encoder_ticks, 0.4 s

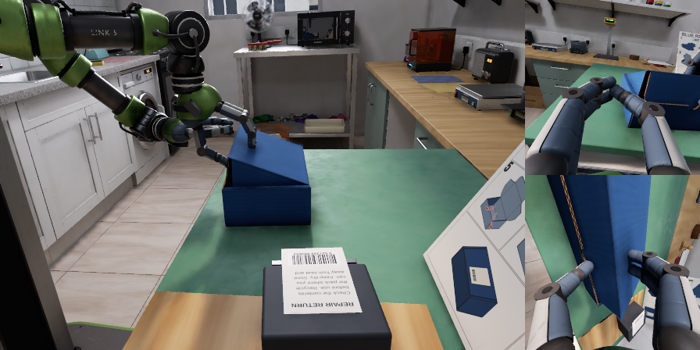R joints -43 12 74 1 -88 34, 496 103 113, 61 10 -79, 78 12 62, 48, tips 0 -36 145, 12 29 146, -12 29 146. L joints 41 -15 58 103 -80 -48, 418 273 107, 99 13 2, 13 -99 3, 0, tips 0 4 145, 12 -4 147, -12 -5 146. Torso joints 808. Base. Camera 700 -577 351, -21 90 -38, 98 21 -5
1560,2189,2890,2062,1047,2432,48,0,-36,145,12,29,146,-12,29,146,2515,1875,2708,3223,1134,1501,0,0,4,145,12,-4,147,-12,-5,146,808,0,0,2048

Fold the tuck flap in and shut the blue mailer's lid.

1595,2273,2781,2152,911,2397,61,0,-42,145,12,39,146,-12,39,146,2516,1874,2709,3222,1133,1501,0,0,2,144,12,-2,146,-12,-4,145,808,0,0,2048
